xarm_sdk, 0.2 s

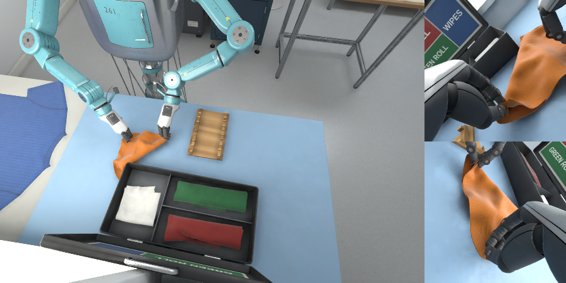R 493 44 862, 2 2 -100, 64 77 2, 0, tips 16 44 120, 21 54 122, 4 57 123. L 475 217 893, 21 -1 -98, -98 7 -21, 0, tips 15 -44 122, 22 -56 125, 4 -55 124. Base. Camera 894 441 1683, -46 -4 -89, -14 99 3
right.set_servo_cartesian([493.0, 44.1, 862.2, 178.6, 0.0, 140.1])
right.set_gripper_position(0)
right.move_thumb(16.4, 44.3, 120.0)
right.move_index(20.5, 54.5, 122.5)
right.move_middle(3.9, 57.4, 122.7)
left.set_servo_cartesian([474.8, 217.4, 893.1, -167.9, 0.1, -93.9])
left.set_gripper_position(0)
left.move_thumb(15.1, -43.9, 121.8)
left.move_index(21.5, -56.4, 125.0)
left.move_middle(3.9, -55.0, 124.2)
base.move(0.0, 0.0, 0.0)

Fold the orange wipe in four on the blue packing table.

right.set_servo_cartesian([493.8, 44.8, 862.1, 178.6, 0.0, 140.2])
right.move_thumb(17.1, 51.5, 118.1)
right.move_index(20.0, 48.2, 121.6)
right.move_middle(3.9, 54.6, 122.7)
left.set_servo_cartesian([474.8, 217.8, 892.8, -167.9, 0.1, -93.8])
left.move_thumb(16.7, -56.0, 116.8)
left.move_index(20.4, -45.2, 120.6)
left.move_middle(4.4, -52.0, 122.9)
base.move(0.0, 0.1, 0.0)
